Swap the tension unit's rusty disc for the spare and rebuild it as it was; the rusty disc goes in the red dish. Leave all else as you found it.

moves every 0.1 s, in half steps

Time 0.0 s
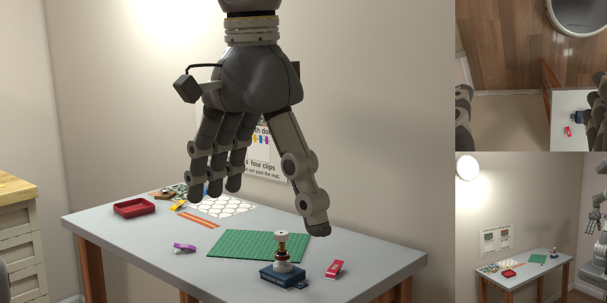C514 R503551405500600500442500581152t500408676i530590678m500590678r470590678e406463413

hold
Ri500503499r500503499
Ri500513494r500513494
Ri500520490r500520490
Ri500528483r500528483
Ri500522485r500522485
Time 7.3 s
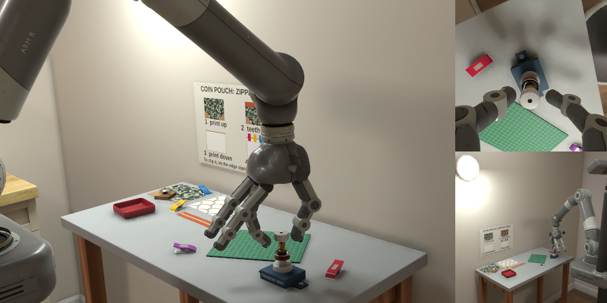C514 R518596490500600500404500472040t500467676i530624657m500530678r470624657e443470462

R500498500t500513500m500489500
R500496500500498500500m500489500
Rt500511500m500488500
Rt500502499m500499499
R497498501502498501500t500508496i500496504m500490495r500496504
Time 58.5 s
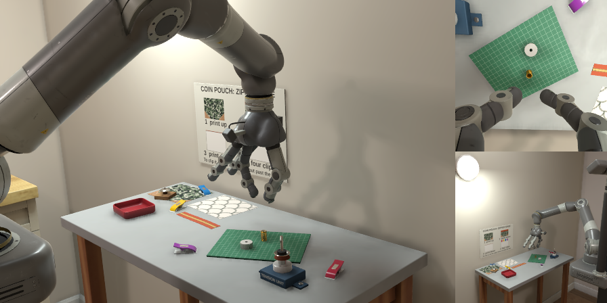C514 R513589536498600502435497576024t500475676i530625657m500523678r470625656e469492451

Rt500470507m500532506
Rt500446504m500551504
Rt500442497m500552498
Rt500459494m500539494
Rt500478494
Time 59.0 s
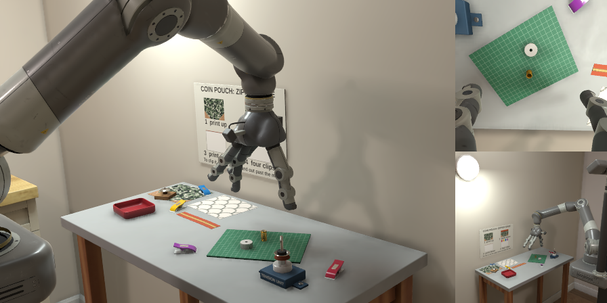C514 R513589536498600502435497576140t500418680i530625657m500581681r470625656e470492451

Rt500488496
hold
R501500498t500501499m500497500
R500500493t500512500m500489500
R502500485
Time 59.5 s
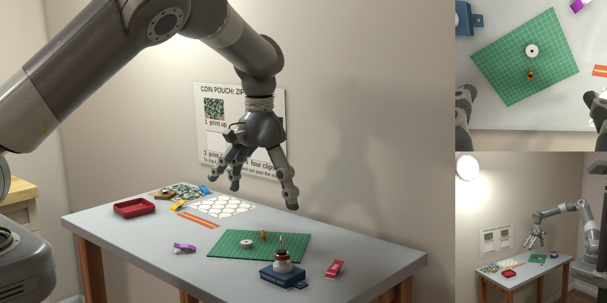C514 R513589535498600502435497576149t500412677i530625657m500585679r470625656e469492450

R503498476t500510499m500490499
R503498469t500508499m500490499
R504500460t500507499m500490499
R503500453t500506500m500489500
R507500443t500506499m500488500
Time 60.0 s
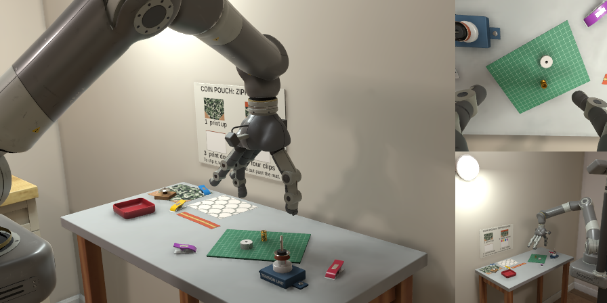C514 R514589526498600502435497576119t500426676i530625657m500568678r470625656e467489443

R508500434t500507499m500487500e486492454
R507500431t500508499m500488500
R507500431t500508500m500488500
R506500433t500509500m500488496
R506498433t500509500m500488491
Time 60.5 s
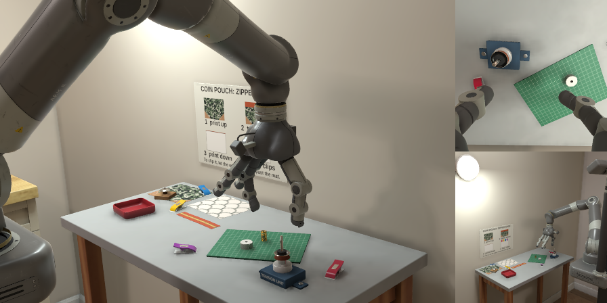C514 R516589505498600503435497576086t500437676i530625657m500546676r470625656e461486431

R506500440t500510500m500487485
R506500449t500510500m500488486
R506502459t500510500m500490491e490500475
R504504467t500512493m500497496e495504478
R502508473t500512489m500497499
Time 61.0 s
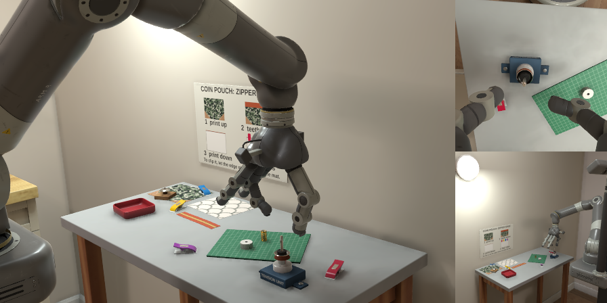C514 R517590493498600503435497576055t500453673i530625657m500531660r470625656e457485423

R502508482t500512485
R501514491t500512487
R499520497t500507496m500498499r500499501
R500520500t500499504i500497503m500495499r500494505
R500520500t500497502i500500499m500500501r500500501
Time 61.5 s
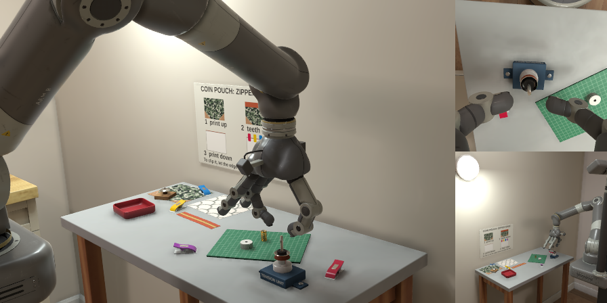C514 R517594491498600502435497576040t500464662i530623658m500527659r470622659e458486421

R500520500t500500497i500500499m500501501
R500522500t500503495i500502498
R500526500t500504497
R500528500
R499530502t500502500
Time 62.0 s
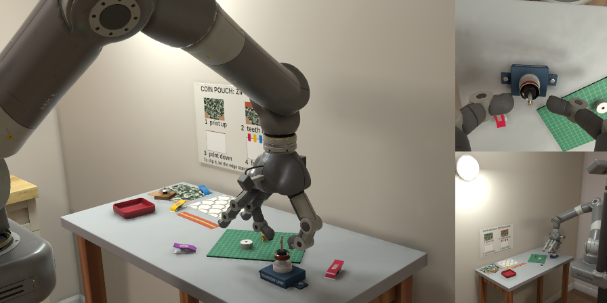C514 R517601491498600502435497576039t500467658i530625656m500529660r470624657e461489422

R499530502
R500524500
R500514500
R500506500
R500502500
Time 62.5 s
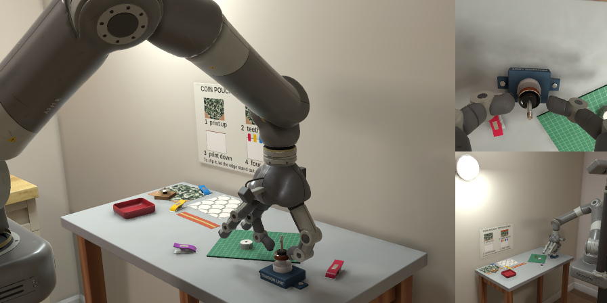C514 R517606491498600502435497576038t500468658i530625657m500529660r470624657e463491422

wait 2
Rt500505500m500495500
hold
Rm500495500
Rt500504500m500495500
Rm500495500
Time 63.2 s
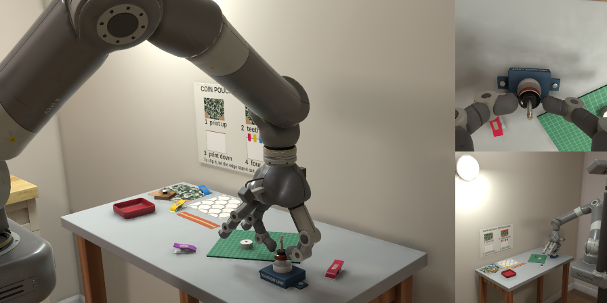C514 R517606491498600502435497576028t500472658i530625657m500524660r470624657e463491422

Rt500503500m500495500
Rt500504500m500495500
Rt500500499m500499499
Rt500501498i500497503m500496498r500497502
Rt500502498i500493506m500495498r500493506
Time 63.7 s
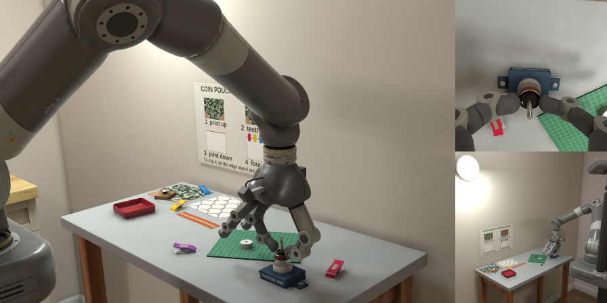C514 R517606491498600502435497576022t500474658i530625657m500519660r470623658e463491422

Rt500503498i500493506m500495498r500492506
Rt500503499i500492506r500492506
Ri500492506m500495498r500492506
Ri500492506r500492505
Ri500492505r500492505
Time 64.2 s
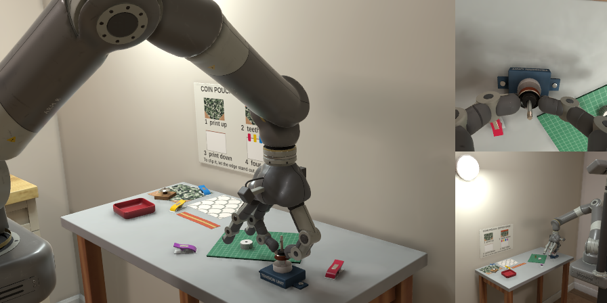C514 R517606491498600502435497576021t500475658i530613666m500519660r470612667e463491422

Ri500492505r500492505
R500500500
R500492500i500493504r500495503
R500484500r500495503
R500472500e492492495
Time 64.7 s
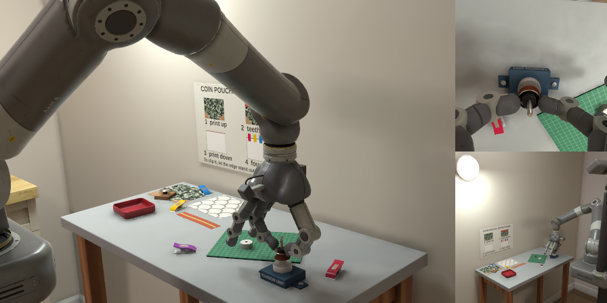C514 R517605491498600502435497576021t500475658i530603672m500519660r470603672e462490422

R500460500
R500456500
R499458502
R495468511
R491476525
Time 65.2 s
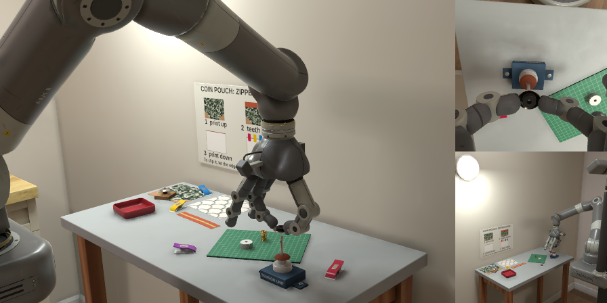C514 R517594492499600502435497576021t500475658i530601673m500519660r470600674e458486422

R481488549
R471498574e516502536
R464506593e524508548
R459514604e529512560
R459528600e532518562
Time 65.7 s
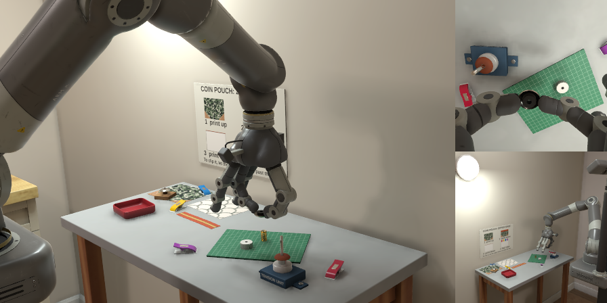C514 R509594513498600502435497576021t500475658i530601673m500519660r470600674e463487434

R465540587
R476546561
R484546537
R492534516
R498520503
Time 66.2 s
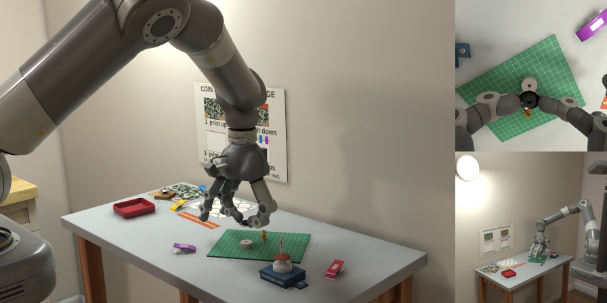C514 R503605528498600502435497576021t500475658i530601673m500519660r470600674e470492445

R500508500
hold
R501500498
hold
R500500500
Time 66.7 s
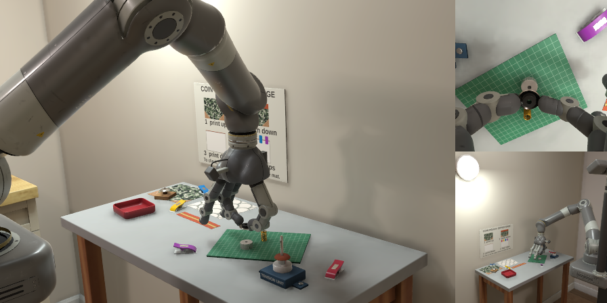C514 R503606528498600502435497576021t500475658i530601673m500519660r470600674e470493445

hold
R500504500
R498510499
R497516501
R497524501
R500526500
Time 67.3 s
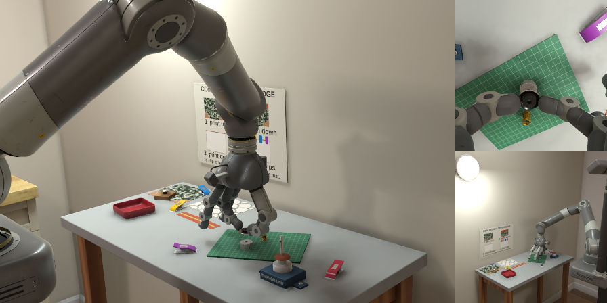C514 R502609528498600502435497576021t500475658i530601673m500519660r470600674e471494446

R500520500
R500514500
R500510500e507510497
R500506500
hold
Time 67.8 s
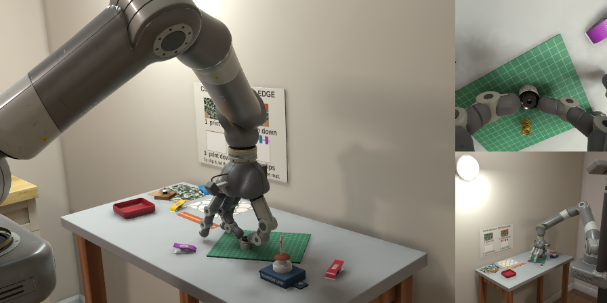C514 R502614528498600502435497576021t500475658i530601673m500519660r470600674e473497446

R500502500
hold
hold
Rt500502500i500499500
Rt500501500m500498499
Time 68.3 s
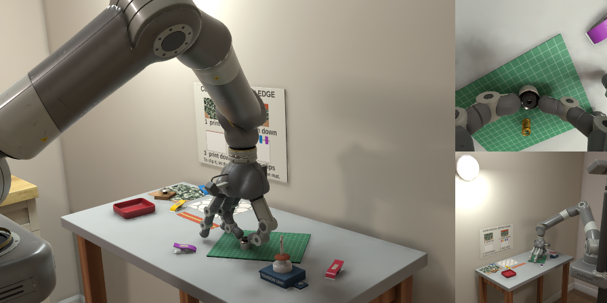C514 R502614528498600502435497576021t500475658i530600674m500519660r470600674e473497446

Rt500499500i500501500m500501500
Rt500498500i500501500m500502500
Rt500496500m500504500
Rt500495500m500505500
Rt500494500i500510494m500509500r500511494
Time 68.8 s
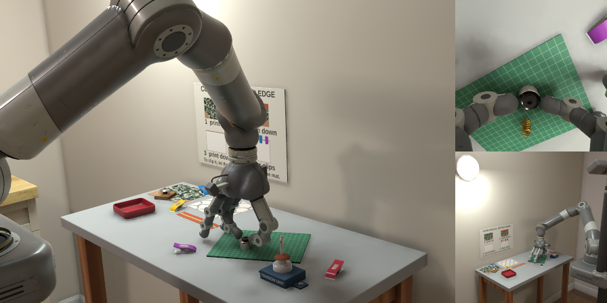C514 R502614528498600502435497576027t500472658i530601673m500522660r470600674e473497446

Rt500496500i500516490r500516490
Rt500498500i500516489r500517489
Ri500513490r500514489
Ri500509493r500510492
Ri500506495
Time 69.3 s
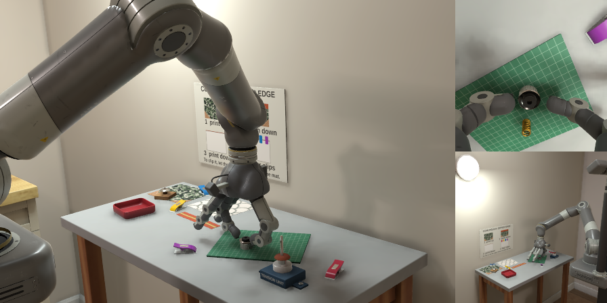C514 R502614528498600502435497576038t500468657i530623659m500529660r470622659e473497446

Ri500503497
R500492500r500502499
R498482499i500503497
R498468499i500503497
R501454498
